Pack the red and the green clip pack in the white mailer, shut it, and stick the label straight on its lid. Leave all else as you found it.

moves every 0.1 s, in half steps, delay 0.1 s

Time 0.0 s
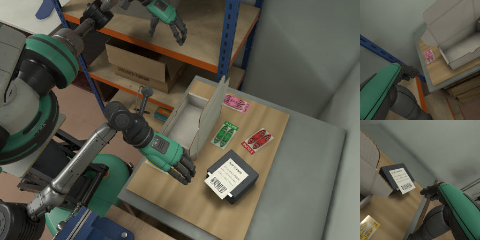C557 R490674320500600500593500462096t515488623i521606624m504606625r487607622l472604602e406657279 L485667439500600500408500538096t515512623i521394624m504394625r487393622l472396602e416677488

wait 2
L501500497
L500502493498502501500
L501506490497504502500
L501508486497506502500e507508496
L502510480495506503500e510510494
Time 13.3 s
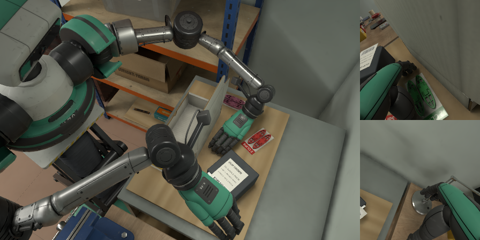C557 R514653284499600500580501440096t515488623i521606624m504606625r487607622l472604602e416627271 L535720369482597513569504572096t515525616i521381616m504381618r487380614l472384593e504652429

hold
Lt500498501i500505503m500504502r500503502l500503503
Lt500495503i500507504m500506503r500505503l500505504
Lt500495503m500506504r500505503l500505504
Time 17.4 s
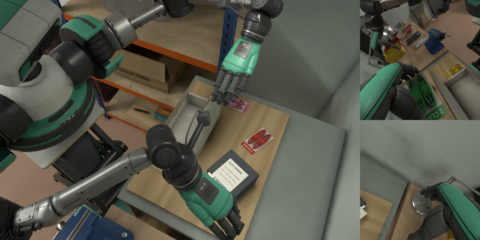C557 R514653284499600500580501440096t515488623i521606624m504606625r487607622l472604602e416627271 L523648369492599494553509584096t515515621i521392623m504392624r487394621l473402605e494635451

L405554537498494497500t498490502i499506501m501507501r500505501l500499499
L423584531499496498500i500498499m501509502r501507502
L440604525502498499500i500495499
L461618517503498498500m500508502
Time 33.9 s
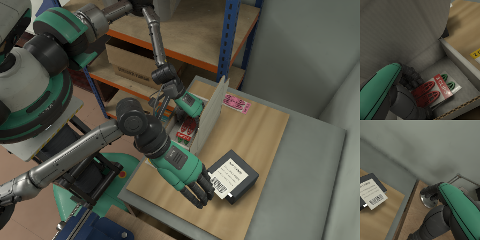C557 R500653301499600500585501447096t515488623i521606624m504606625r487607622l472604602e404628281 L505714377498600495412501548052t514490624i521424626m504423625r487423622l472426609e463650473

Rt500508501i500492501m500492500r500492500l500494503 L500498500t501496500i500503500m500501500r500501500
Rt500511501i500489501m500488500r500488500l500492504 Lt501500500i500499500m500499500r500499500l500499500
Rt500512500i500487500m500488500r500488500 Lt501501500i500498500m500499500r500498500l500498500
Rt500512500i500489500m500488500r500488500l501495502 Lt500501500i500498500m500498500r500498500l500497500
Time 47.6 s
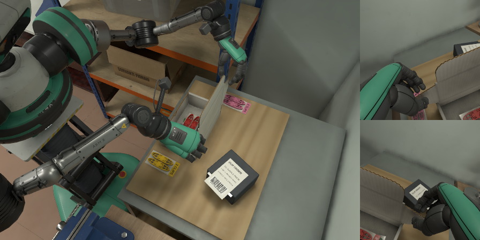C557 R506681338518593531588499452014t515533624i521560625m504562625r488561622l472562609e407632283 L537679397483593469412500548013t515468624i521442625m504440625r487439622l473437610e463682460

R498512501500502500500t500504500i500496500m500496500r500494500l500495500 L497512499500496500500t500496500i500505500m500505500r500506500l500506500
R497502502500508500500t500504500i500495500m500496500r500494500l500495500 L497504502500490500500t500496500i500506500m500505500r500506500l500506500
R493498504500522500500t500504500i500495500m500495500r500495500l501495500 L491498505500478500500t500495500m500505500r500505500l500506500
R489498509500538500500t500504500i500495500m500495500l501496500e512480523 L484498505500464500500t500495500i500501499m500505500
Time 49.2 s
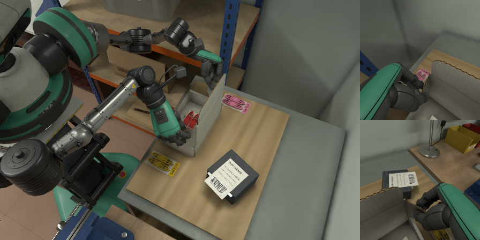C557 R502682352546587519509517402002t520542624i522563628m504554624r488547621l473551609e421637306 L523681393509587451414483453002t520462624i522440628m505450624r487454622l472451609e459688461

R513504532512508497500t496505498m499500500r500502500 L482502471489494509500e511486503
R509504527511502498500t495509497m500499500 L486502473493500507500t496489496e508488502
L491504477496504505500
R508506516
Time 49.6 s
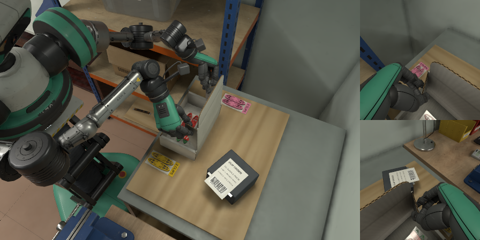C557 R503682354548585520501522402005t521542624i521569629m504554625r488549621l473551609e422638309 L522681391510585449418478447005t522462624i522434629m505450624r487455621l472451609e461684462

hold
hold
R503508512504490500500t496506497i500482496 L495504489497510502500t496492497i499518496
R500508507502486499500t499502499i500494499m500499500 L496504493497514499500t498497499i500506499
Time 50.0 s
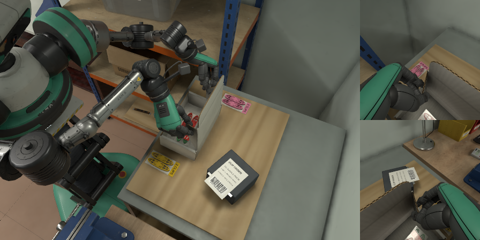C557 R503682354548585520501522402005t521542624i521569629m504554625r488549621l473551609e422638309 L522681391510585449418478447005t522462624i522434629m505450624r487455621l472451609e461684462

R497510502498480497500t500499500i500501500m500501500r500501500l500501500 L498506501500520496500t500501500i500499500m500499500r500499500l500499500
R492510495494472494500t500499500i500502500m500502500r500502500l500502500 L501506509501528490500t500501500i500498500m500498500r500498500l500498500
R487510489486458492500t499498500i500502500m500503500r500503500l500503500 L501508513504540484500t499502500i500497500m500497500r500497500l500497500
R482506485478446490500t499497500i500502499m500503500r500503500l500503500 L499506517507550477500t499502500i500495500m500497500r500497500l500497500
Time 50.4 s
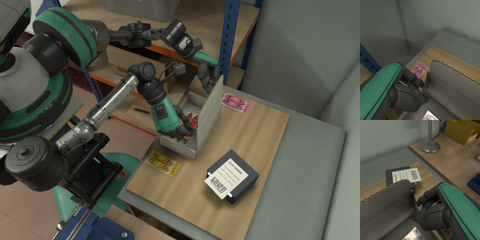C557 R501683354548585523517517403008t522540624i520571629m504555625r488550621l473552609e419638301 L522681393508585448410483459007t523463624i521434629m505449623r488453621l472449609e455686467

R480504482473434486500t498494500i500503498m500506500r500507500l500506500e460480426 L500506523510560470500t498506500i500493499m500493501r500493500l500494500
R479502478469426484500t496488500i500503497m500511500r500510500l501512500 L504504526510568466500t495513500i500495496m500488501r499480502l499487500e442536517
R480498470466424483500t495484501i500505497m500515501r500515500l500516500 L512500530510570463500t495516500i500491494m500485501r500477500l500485501
R484496463466426486500t496481501i501508498m500516501r500517501l498520500e435486420 L521498531510568463500t495517500i500484493m500484501r500478500l500481501
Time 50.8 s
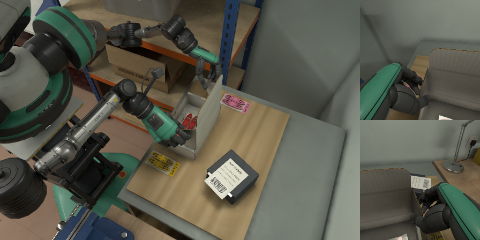C557 R497684350544586527563492422023t519531624i520575626m504564625r488559621l473562609e410635285 L522683398504588452400507504024t519473624i521429627m504439624r487439623l472439609e444692471

R503484458471434487500t497484500m500514500r500518501l499518500e441484438 L538486524510560466500t497514500i500486498m500483501l501483501
R519482458477446488500m500509500l500513500e451488455 L548482513508548471500t498508500i500495502r500490500l500485500
R535486458486464492500i500501501r500508500e474498476 L556486499505532481500t499503500i500502503l501492499
R546480460492482495500e489490493 L557484489503518489500t499500500i500504502
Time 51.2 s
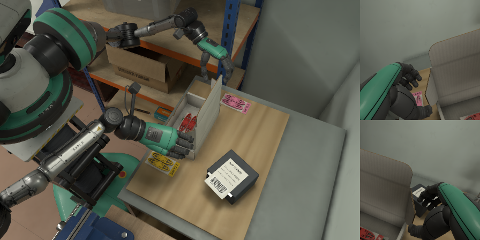C557 R498681341540587528588472461053t516514624i521582625m504581625r488579622l472583610e399632275 L531679402506590456414527544056t516488625i521415624m504420625r487421622l472418610e448688471

R537496473497492499500i500499500 L544496487m500499500
R526494484 L529496490
R512500493 L512500493
hold
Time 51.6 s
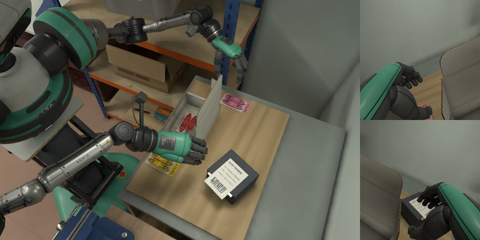C557 R505680336539588529590471467054t515512624i521581625m504581625r488581622l472584609e400632275 L539678400506590456417529548054t515488625i521418626m504419625r487419622l473416609e453684470

hold
hold
hold
L500502500
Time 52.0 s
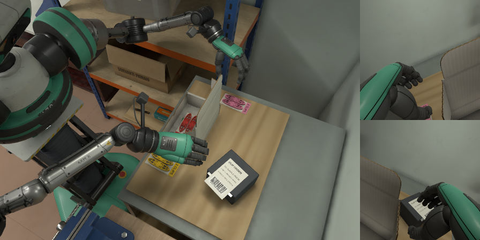C557 R505680336539587529590471467054t515512624i521581625m504581625r488581622l472584609e400632275 L539678400506590456417529548054t515488625i521418626m504419625r487419622l473416609e453684470

hold
R500500500
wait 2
R500500507501498497500t500506500i500495500m500495500r500495500l500496500 L491500494497506499500t500495500i500505500m500505500r500505500l500505500
R500500519501494495500 L483498487495514499500
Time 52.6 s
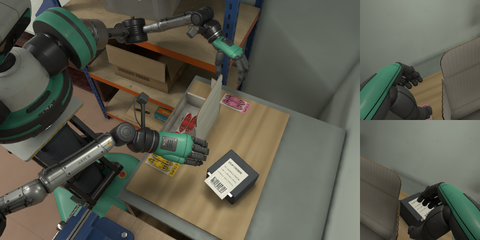C557 R506680336540587529590470467052t515513624i521580625m504580625r488580622l472583610e400632275 L539679399506589456418530549053t515487625i521419626m504420625r487420622l473418609e453684470

R499500533503488493500i500495500m500495500r500495500l500496500 L472498477490522499500t500495500i500505500m500505500r500505500l500505500
R498500543504484491500t500504500i500496500m500495500r500494500l500496500 L463498471486528499500t500496500i500505500m500505500r500505500l500505500
R501502544504484491500i500496500m500495500r500494500l500496500 L463500471487528501500t500496500i500505500m500505500r500505500l500505500
R502502541504486491500t500503500i500496500m500495500r500494500l500496500e512512509 L467500473488524500500t500496500i500506500m500505500r500506500l500505500
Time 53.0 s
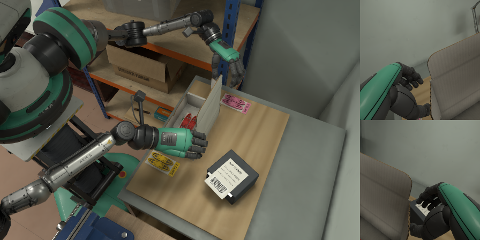C557 R506680345541584535591465476039t514520624i521574625m504573625r488573622l472577609e402636276 L531678393497585448429535561040t514482625i521426626m505427625r487427622l473425609e452688467

R504502533503490493500t501503500i500496500m500495500r500494500l500496500e510506508 L475502478491516501500t501495500i500506500m499505500r500506500l500505500
R505502523t501504500i500496500m500495500r500494500l500496500e510506508 L483502484494508501500t501495500i500506500m499505500r500506500l500505500
R504502514502504499500i500496500m500495500r500494499l500496500 L489502490497498502500t502495500i500506500m500505500r500506500l500505500
R501504509503510501500t502504500i500496500m500495500r500494499l501495500 L493502493499490503500t502494500i500506500m500505500r500506500l500505500
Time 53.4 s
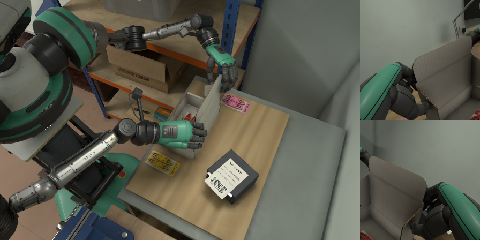C557 R506680350542582538591463479031t513522624i521569625m504568625r488566622l472573609e404637278 L528679390493583445433537564030t513478624i521433626m504433625r487433622l473430609e451691466

R501504506503512501500t502499500i500496500m500495500r500494500l501495500 L496502493501486502500t502500500i500501500m500505500r500506500l500505500
R503504505503512501500i500496500m500495500l500495500 L497504495501484502500m500505500r500506500l500505500
R503504505501512502500i500496500m500495500r500495500l500495500 L497504495501484502500m500505500r500506500l500505500
R501504506501512502500i500496500m500495500r500495500l500495500 L497504495501486502500m500505500r500506500l500505500
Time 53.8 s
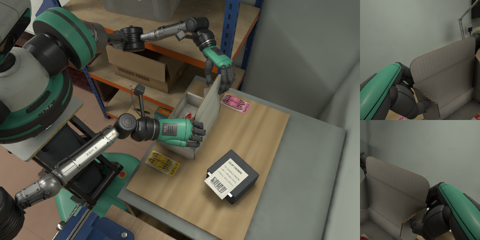C557 R507681351545582536589464471026t513522624i521565625m504562625r488560622l472567610e406638279 L527679389497583444426536557026t513477624i521434626m504439625r487441622l473437609e449692467

R500504507501512502500i500501500m500495500r500495500l500494500 L496504498501488502500m500506500r500506500l500505500
R497506507501510502500m500495500r500495500l500494500 L493504500499490503500t503493499i500504499m500501499r500500499l500503500
R493506507t502505500i500498500m500499499r500499500l500495500 L490504503496494505500t503483497i500509498m500502498
R489504509t503515498i500492498m500497498r500501500 L487506506493498504500t504474493i500513496m501505497
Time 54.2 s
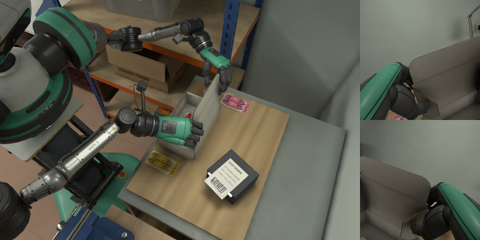C557 R507682352546582533587466464025t513521624i521565625m504557626r488553622l472559610e407639281 L526680389500583444422535551022t513476624i521436625m504441626r487446621l473442609e447693467

R483506510t503524494i499487496m500494496 L483508510490502503500t504476492i500512496m501508496
R478508514499502498500t503524493i499488496m500492496 L478510514489506505500t502487495
R473510514498502497500t501513497i499491498m501492498l500499500e499504498 L474512516488508503500t501492497i499509497m500507497
R472514515500500496500t500506499i500492498m501492498r500497500l500496500e499504498 L474516518488510503500t500494498
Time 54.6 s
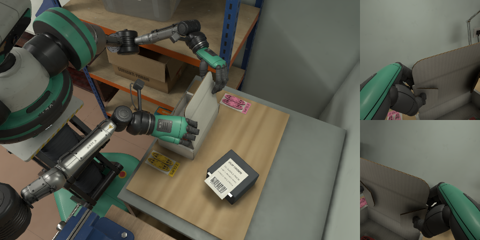C557 R503683354547582532586464464003t515537621i520556623m504554624r488555622l472558610e407640280 L522681390496578438422536551001t516460620i521443623m505445623r487444621l473442609e441698466

R472518515499500494500t500505499i500493498m501492498r500496500 L474520518488510500500t500490497i499510497m500508498r500503501l500503500
R472522515497500495500t500509497i500493498 L477524516490512499500t500488496m500508498r500504501l500504500
R475524513497500495500t500513495m500493497 L481524514492512498500t500487496m500508498r500504500
R481522511498500497500t500514495 L484524512495510499500t500484494m501508497r500503500l500503500
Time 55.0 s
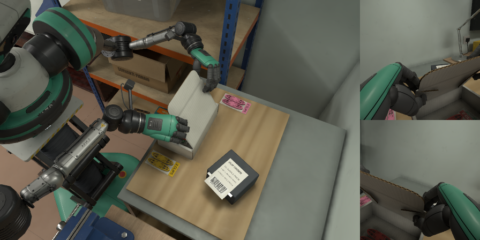C557 R497686357551580531585460465002t515536622i521552623m505552624r488551622l472554610e407643280 L516685394492573432427542554001t515464622i520448623m504447623r487447622l472445609e434703464

R486518508499500498500t501517494i499492498m500489496r500498500l500498500 L488520507497508499500t500481493i500506498m501509497r500503500
R490514503499500498500t502518493r500497500l500496500 L493516504499504498500r501504498l500502500
R496510500t502519493i500494498r501496498 L497510499500502500500r501506498
Rr501495498
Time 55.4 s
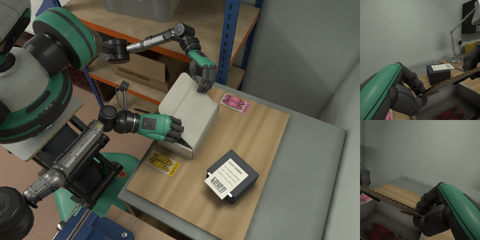C557 R494689359554579530583456465002t513534623i520550624m503552625r487550622l472551610e407645280 L513687396491571430430545555002t514465623i520450623m504447624r487448622l472448609e432705464

R500508500t502520492 Lt500479492i500503499r501505498
hold
Rt502516495i500497499m501491496r500497498
R499508498t501505499i500499500m500497499r500499499
Rt500499500i500501500m500501500r500501500l500501500
Rt500499500i500501500m500501500r500502500l500502500 Lt499479491i500502499r501506497
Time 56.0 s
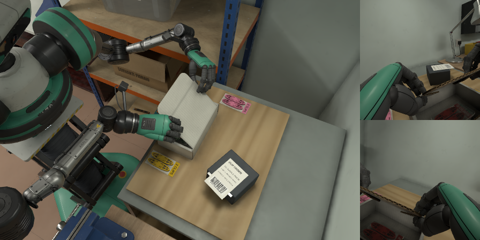C557 R494689359554579530583456466004t513533624i521550624m503553626r487551622l472550610e407645280 L513687396491571430430545556002t514466623i520450623m504447625r487448622l472448609e432705463

R501506497t500498500i500502500m500502500r500502500l500503500
Ri500502500m500502500r500502500l500503500
Rt501497499i500507500m500507499r501507500l500507500
Rt502491499i500516500m500518500r501517500l500516500
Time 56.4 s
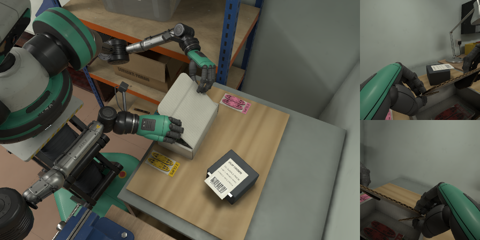C557 R494689359553579530583457465013t512528624i521555624m503558626r487554622l472554609e407645280 L513687396491571430430546556002t514465623i521450623m504447625r487448622l472448609e432705463

Rt503487500i500522500m500517499l500520500
Rt504488500i500514501m501511500r500509499
Rt504492501i500505501m501502500r499507500l501508499
Ri500499501 Lt498480492i500502500r502507497
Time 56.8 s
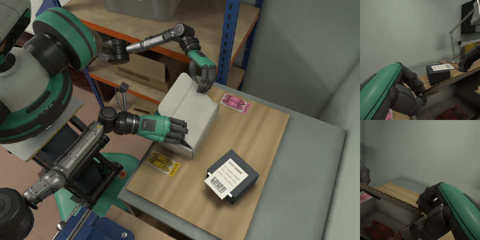C557 R494690359553579530584457465045t515514624i521574625m504574625r488570621l472574609e407645280 L513687396491571430430546556002t514465623i521449623m504447625r487448622l472448609e432705463

R500500500r500503500l500501500
R497500495t501501500
R493498485t501503500
R486494469t500504500e477490477
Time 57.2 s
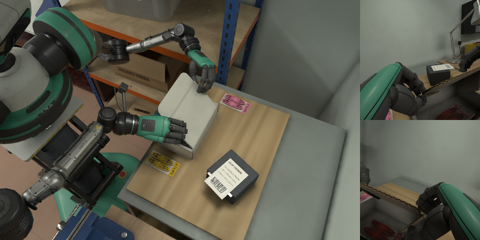C557 R493690357553579530584457465045t516513624i521573625m504573625r488573622l472575609e406645278 L513687396491571430430546555002t513465623i521449623m504447625r488448622l472448609e432705463

R478486457t500504500e466482467
R479466454502500503500t499504500e461472467
R489444462503502510500t499504500e462456472
R507424489505502516500t499505500e485442498
